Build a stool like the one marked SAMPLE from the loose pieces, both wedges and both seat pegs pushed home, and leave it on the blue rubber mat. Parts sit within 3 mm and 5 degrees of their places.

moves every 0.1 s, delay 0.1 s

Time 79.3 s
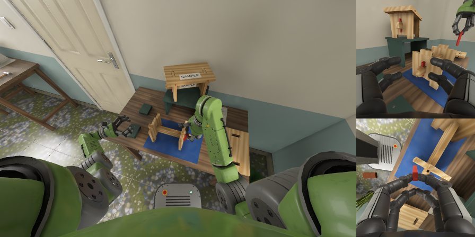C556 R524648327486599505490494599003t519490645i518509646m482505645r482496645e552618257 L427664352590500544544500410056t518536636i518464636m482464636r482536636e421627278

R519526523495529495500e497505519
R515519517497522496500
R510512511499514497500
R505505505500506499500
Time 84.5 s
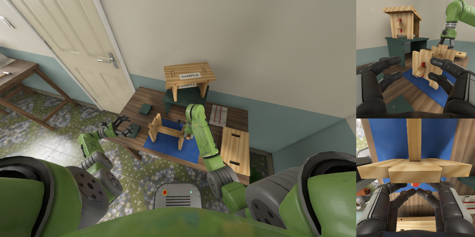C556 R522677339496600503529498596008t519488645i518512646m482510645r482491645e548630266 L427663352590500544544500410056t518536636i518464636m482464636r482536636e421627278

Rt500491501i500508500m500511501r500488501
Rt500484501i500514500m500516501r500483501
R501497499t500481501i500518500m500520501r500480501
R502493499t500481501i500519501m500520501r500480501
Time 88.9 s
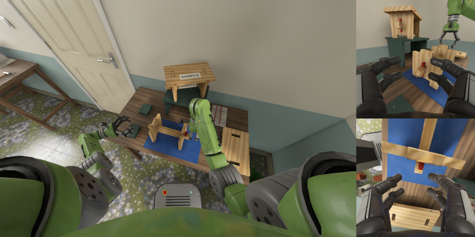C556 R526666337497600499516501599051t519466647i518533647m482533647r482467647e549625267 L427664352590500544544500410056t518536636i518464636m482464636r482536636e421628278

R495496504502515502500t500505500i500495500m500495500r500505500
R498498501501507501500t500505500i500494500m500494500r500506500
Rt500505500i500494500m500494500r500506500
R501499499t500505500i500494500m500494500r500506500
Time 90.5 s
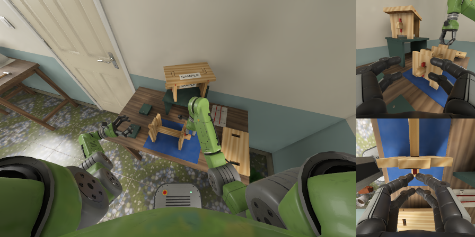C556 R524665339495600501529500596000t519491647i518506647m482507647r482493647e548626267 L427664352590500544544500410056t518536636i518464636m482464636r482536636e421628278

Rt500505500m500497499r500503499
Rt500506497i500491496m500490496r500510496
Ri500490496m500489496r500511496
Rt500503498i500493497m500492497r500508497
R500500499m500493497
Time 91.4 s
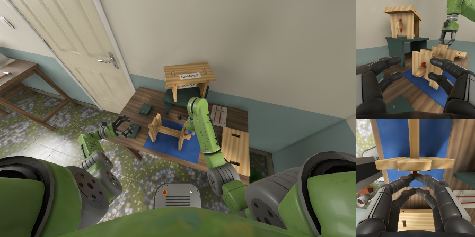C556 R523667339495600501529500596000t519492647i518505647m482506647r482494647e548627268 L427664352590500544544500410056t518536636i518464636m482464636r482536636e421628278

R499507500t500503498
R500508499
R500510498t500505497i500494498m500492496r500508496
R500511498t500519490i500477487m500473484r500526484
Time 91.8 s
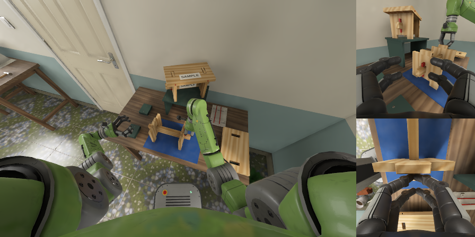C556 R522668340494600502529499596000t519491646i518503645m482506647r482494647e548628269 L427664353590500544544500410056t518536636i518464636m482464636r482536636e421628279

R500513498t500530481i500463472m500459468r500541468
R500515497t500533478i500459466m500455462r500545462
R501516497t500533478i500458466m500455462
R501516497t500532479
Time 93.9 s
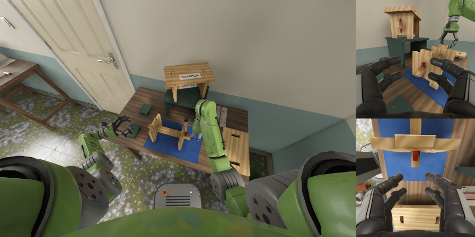C556 R534667336495600500519501598071t518456648i518542648m482543648r482457648e551625264 L427664352590500544544500410056t518536636i518464636m482464636r482536636e421628278

R510507505497468496500
R508507506497466496500
R508507504497466497500
R508507504497466497500
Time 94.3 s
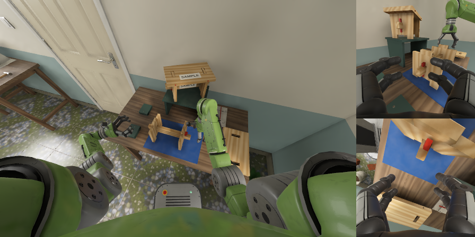C556 R538670338501600495480505598085t518450646i518550647m482550647r482449647e551623266 L427664352590500544544500410056t518536636i518464636m482464636r482536636e421628278

R509508504497466497500
R509507504497466496500
R508507504497466496500e498493504 Le499501501
R508507504498467497500e499493502 Le500502501
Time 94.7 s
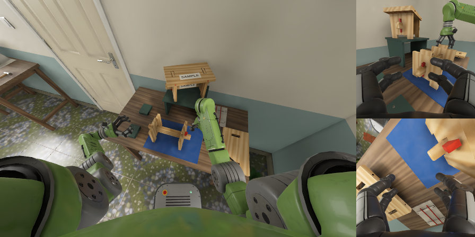C556 R542674340510599493432512572085t518449646i518550647m482551647r482449647e550620269 L427664352590500544544500410056t518536636i518464636m482464636r482536636e421629278

R507507504498470497500
R506505502498478498500
R504503501499486499500
R503501500500493500500
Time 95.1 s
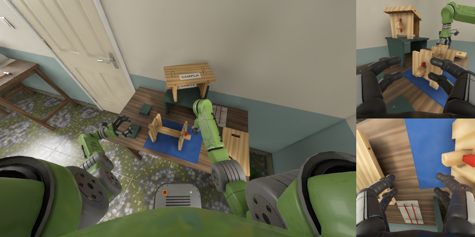C556 R545676342516599494411517542085t518449646i518550647m482551647r482449647e550619270 L427664352590500544544500410056t518536636i518464636m482464636r482536636e421629278

R501500499500497500500
R501500499
R501500499
hold
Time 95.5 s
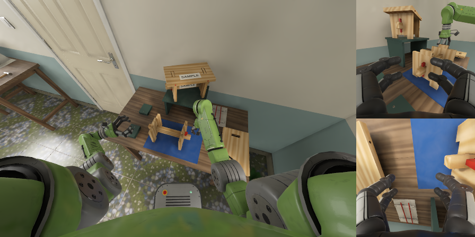C556 R545676342516599495409517538085t518449646i518550647m482551647r482449647e550619270 L427664352590500544544500410056t518536636i518464636m482464636r482536636e421629278

hold
R499498497501505500500t500507500i500495500m500496500r500504500
R496497493501511501500
R491494488502521502500r500504500
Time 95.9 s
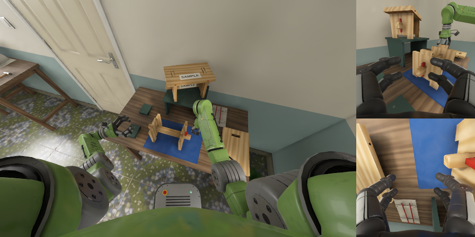C556 R544676341516599494412516544077t518455646i518547647m482548647r482452647e550619269 L427664352590500544544500410056t518536636i518464636m482464636r482536636e421629278

R486492484503529503500t500501500i500495500m500496500r500504500
R484490482503535504500i500495500m500496500r500504500
R484490482503537504500i500495500m500496500r500504500
R484490488503538504500t500504500i500495500m500495500r500505500
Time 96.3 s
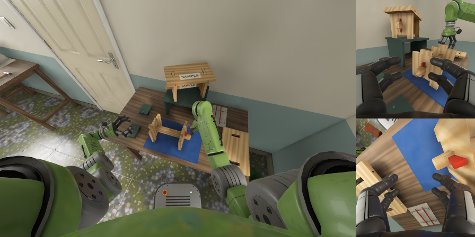C556 R537672334508599494441510580070t518456646i518542647m482544647r482456647e550621264 L427664352590500544544500410056t518536636i518464636m482464636r482536636e421629278

R483490494503537504500t500505500i500495500r500505500
R483490502503537504500t500505500i500495500m500495500r500505500
R483490508504537504500t500505500i500495500m500495500r500505500
R484490511504536504500t500505500i500495500m500495500r500505500e497504509
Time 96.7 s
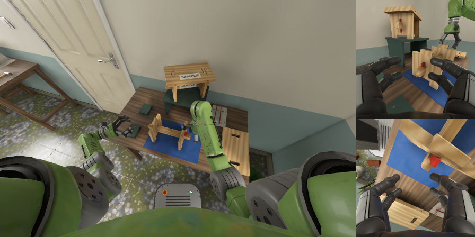C556 R530668335500600497489503599059t518461646i518537647m482539647r482461647e549624265 L427664352590500544544500410056t518536636i518464636m482464636r482536636e421629278

R485491510503534504500t500505500i500495500m500495500r500505500
R489493507502526503500t500505500i500495500m500495500r500505500
R493495504502517502500t500505500i500495500m500495500r500505500
R497497501501508501500t500505500i500495500m500495500r500506500
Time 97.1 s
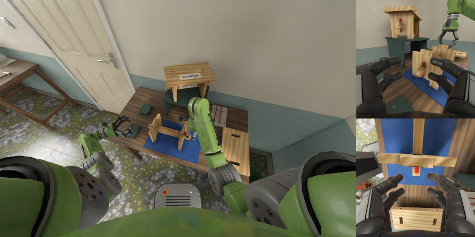C556 R525666338496600501527500596047t518468647i518531647m482533647r482467647e548626267 L428664352590500544544500410056t518536636i518464636m482464636r482536636e421629278

Rt500505500i500495500m500494500r500506500
Rt500505500i500495500m500494500r500506500
Rt500505500i500495500m500494500r500506500
Rt500505500i500495500m500494500r500506500
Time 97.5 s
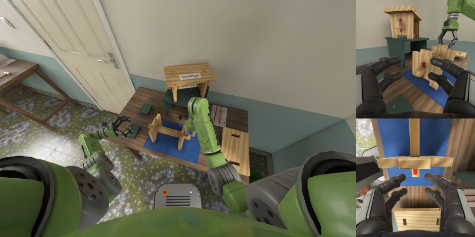C556 R524665339496600501529500596037t518473646i518526647m482527647r482473647e548626267 L427664352590500544544500410056t518536636i518464636m482464636r482536636e421629278

Rt500505500i500495500m500494500r500506500
Rt500505500i500495500m500494500r500506500
Rt500505500i500495500m500494500r500506500
Rt500505500i500495500m500494500r500506500
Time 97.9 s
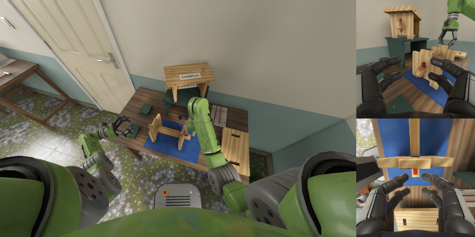C556 R524665339496600501529500596023t518480646i518519647m482520647r482481647e548626267 L427664352590500544544500410056t518536636i518464636m482464636r482536636e421629278

Rt500505500i500495500m500494500r500506500
Rt500505500i500494500m500494500r500506500
Rt500505500i500494500m500494500r500506500
Rt500505500i500494499m500494499r500506499
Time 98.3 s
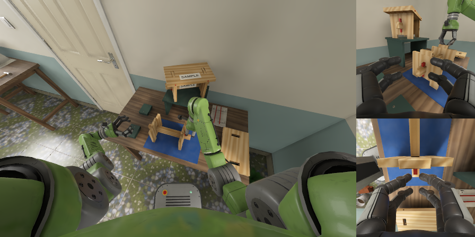C556 R524665339496600501529500596011t518486646i518513647m482513647r482488647e548626267 L427664352590500544544500410056t518536636i518464636m482464636r482536636e421629278

Rt500505500i500494499m500494499r500506499
Rt500505500i500495500m500494500r500506500
Rt500505500i500496500m500495500r500505500
Rt500505500i500496500m500496500
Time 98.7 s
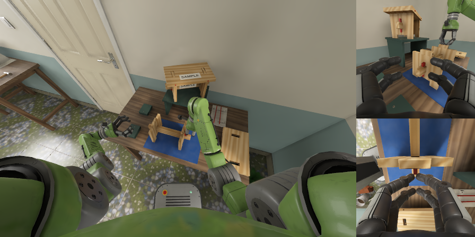C556 R524665339496600501529500596000t518492646i518508646m482508647r482493647e548626267 L427664352590500544544500410056t518536636i518464636m482464636r482536636e421629278

Rt500507497i500490496m500489495r500511495
Rt500518490i500474485m500473484r500527484
Rt500517491i500475486m500474485r500526485
Rt500508496i500486494m500485493r500515493
R501501499t500501499i500496498m500495498r500505498
R499504500
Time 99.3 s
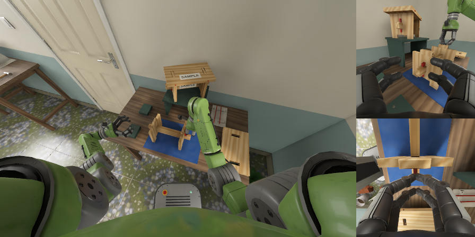C556 R524665339496600501529500596000t518495646i518506646m482506647r482495647e548626267 L427664352590500544544500410056t518536636i518464636m482464636r482536636e421629278

R498506500i500496498m500495497r500505497
R497508500501500501500
R498508500i500496498m500495497r500505497
R499507500t500502499
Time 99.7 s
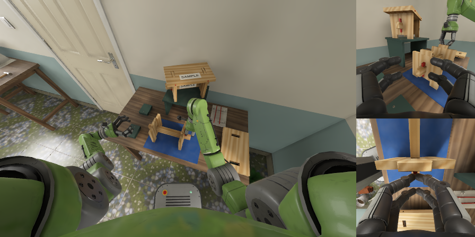C556 R523668339495600502529500596000t518493646i518506646m482506646r482494646e548628267 L427664352590500544544500410056t518536636i518464636m482464636r482536636e421629278

R500507499i500497499
R500509498t500506497i500494498m500491496r500509496
R501511498t500519490i500476487m500473484r500527484
R500513498t500530480i500462472m500459468r500541468
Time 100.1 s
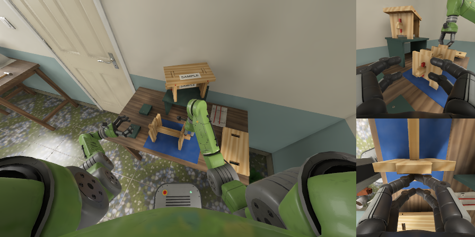C556 R522669340494600503529499596000t518493646i518505645m482506646r482494646e548629268 L427664353590500544544500410056t518536636i518464636m482464636r482536636e421629278

R500515498t500532478i500459467m500456463r500544463
R500516498
R501516498t501531479
R502513498
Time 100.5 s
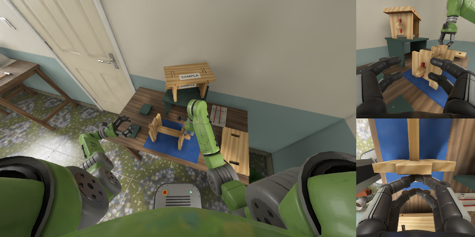C556 R522669341493600504529499596000t517495644i518504643m482505645r482496645e548629269 L427664353590500544544500410056t518536636i518464636m482464636r482536636e421629280

R503509498i500459469m500456464r500544464
R504504498
R504501497i500459468
R503500497t501532479
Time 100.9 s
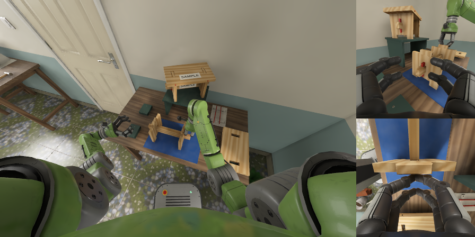C556 R523669340493600502529500596000t518495645i518503644m482505646r482496646e548629267 L427664353590500544544500410056t518536636i518464636m482464636r482536636e421629278

hold
hold
hold
hold
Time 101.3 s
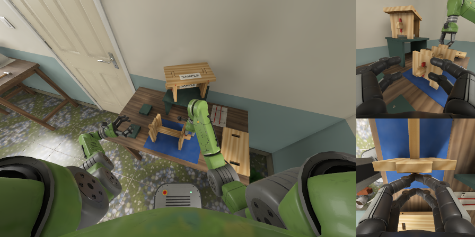C556 R523669339494600502529500596000t518495645i518504644m482505646r482496646e548628267 L428664352590500544544500410056t518536636i518464636m482464636r482536636e422629278

hold
R506500498t500529480i500461470m500459467r500541467
R513498495t500507495i500485491m500482489r500517489
R522496492500499500500t500473502i500525503m500524502r500475502
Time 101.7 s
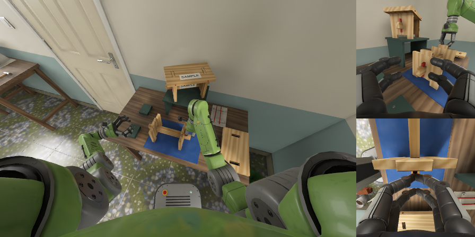C556 R525669338495600502529500596000t518495645i518504644m482505646r482496646e549628267 L428664352590500544544500410056t518536636i518464636m482464636r482536636e422629278

R528494491500497499500t500458502i500546503m500545501r500454501
R527497494499489498500i500547503m500544501r500455501
R521501498498480498500t500476499r500470499
R514505502497472497500
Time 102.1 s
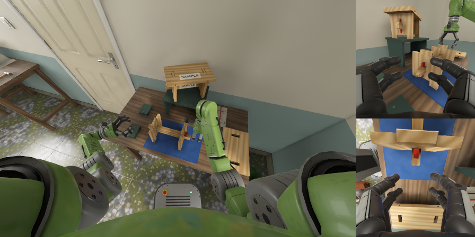C556 R535668336496600500514501599078t518453648i518547647m482547647r482453647e551626264 L427664352590500544544500410056t518536636i518464636m482464636r482536636e421629278

R510507505497468496500i500504499
R508507505497466496500
R508507505497466496500e498489509 Le500501500
R509507504497466496500
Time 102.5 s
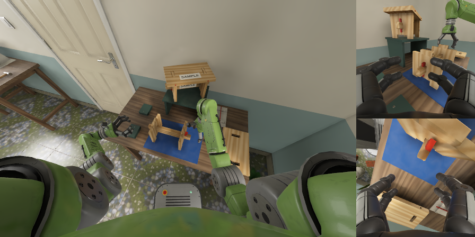C556 R539670338502600495474505596086t518449647i518551647m482550646r482449647e551624266 L427664352590500544544500410056t518536636i518464636m482464636r482536636e421629278

R509507504497466497500
R509507504497466497500
R508507505497467497500
R508507504498468496500
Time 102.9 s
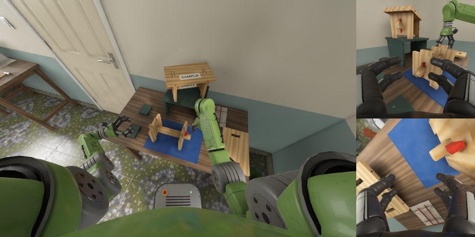C556 R542674340510599493428512568086t518449647i518551647m482550646r482449646e550621269 L427664352590500544544500410056t518536636i518464636m482464636r482536636e421629278

R508506504498469497500
R506505502498477498500
R504503501499486498500
R502501500500493499500
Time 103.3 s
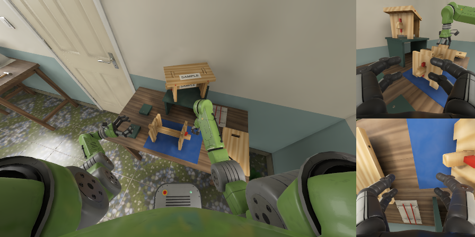C556 R545676342516599495410517540086t518449647i518551647m482550646r482449646e550620270 L427664352590500544544500410056t518536636i518464636m482464636r482536636e421629278

hold
hold
R501500499500500500500
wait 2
R499498497501505501500t500505500i500497500m500496500r500503500
R496496494501511501500t500507500i500495500m500494500r500505500
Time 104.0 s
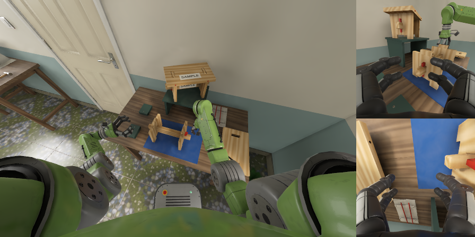C556 R545677342516599495409517538086t518449647i518551647m482550646r482449646e550620269 L427664352590500544544500410056t518536636i518464636m482464636r482536636e421629278

R491494489502521502500i500495500r500505500
R487492484503530503500t500502500i500495500m500494500r500505500
R485491481503535504500i500495500m500495500r500505500
R484490482503537504500i500495500m500495500r500505500
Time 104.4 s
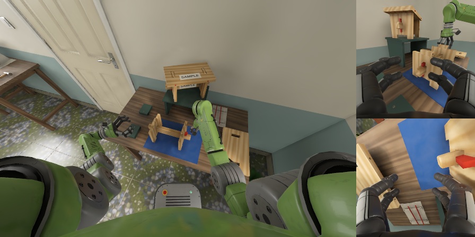C556 R540674337511599494426512567074t518455647i518545646m482544646r482455646e550622265 L427664352590500544544500410056t518536636i518464636m482464636r482536636e421629278

R483490487503537504500t500502500i500495500m500495500r500505500
R483491494503537504500t500504500i500495500m500495500r500505500
R483490502503537504500t500505500i500495500m500495500r500505500
R483490508503537504500t500505500i500495500m500495500r500505500
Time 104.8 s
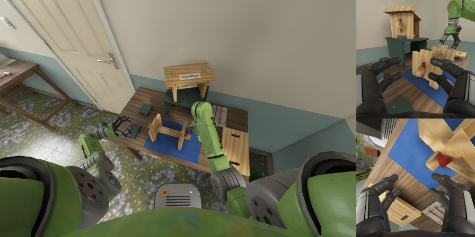C556 R534670333504600495464506593067t518457647i518540646m482539646r482460646e550624263 L427664352590500544544500410056t518536636i518464636m482464636r482536636e421629278

R484490511503536504500t500505500i500495500m500495500r500505500
R485491510503534504500t500505500i500495500m500495500r500505500
R489493507503526504500t500505500i500495500m500495500r500505500
R493495504502517502500t500505500i500495500m500495500r500505500
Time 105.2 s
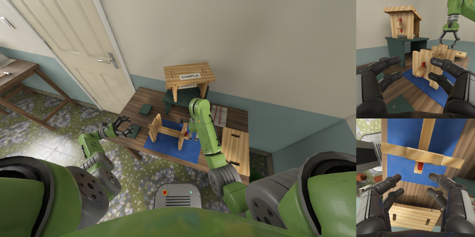C556 R526667337497600499514502599056t518463647i518535647m482533646r482465647e549627267 L427664352590500544544500410056t518536636i518464636m482464636r482536636e422629278

R497497501501508501500t500505500i500495500m500495500r500505500
Rt500505500i500495500m500495500r500505500
Rt500505500i500495500m500496500r500505500
Rt500505500i500495500m500496500r500505500
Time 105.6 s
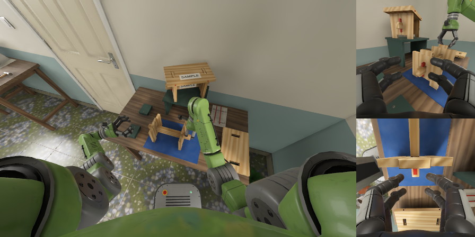C556 R524665339495600501529500596042t518470647i518528647m482527646r482472647e548628268 L427664352590500544544500410056t518536636i518464636m482464636r482536636e422629278

Rt500505500i500495500m500496500r500505500
Rt500505500i500495500m500496500r500505500
Rt500505500i500495500m500496500r500505500
Rt500505500i500495500m500496500r500505500
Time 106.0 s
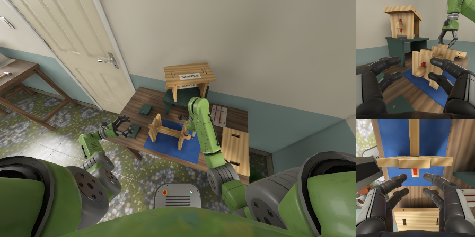C556 R524665339495600501529500596032t518476647i518523647m482523646r482477647e548628268 L427664352590500544544500410056t518536636i518464636m482464636r482536636e422629278

Rt500505500i500495500m500496500r500505500
Rt500505500i500495500m500496500r500505500
Rt500505500i500495500m500496500r500505500
Rt500505500i500495500m500496500r500505500
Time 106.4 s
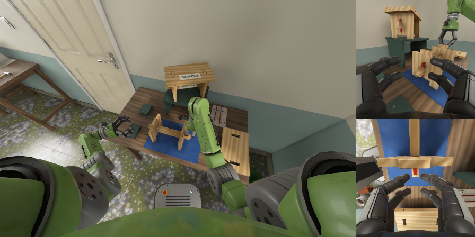C556 R524665339495600501529500596018t518483647i518517647m482518646r482483647e548628268 L427664352590500544544500410056t518536636i518464636m482464636r482536636e422629278

Rt500505500i500495500m500496500r500505500
Rt500505500i500495500m500496500r500505500
Rt500505500i500495500m500496500r500505500
Rt500505500i500495500m500496500r500505500
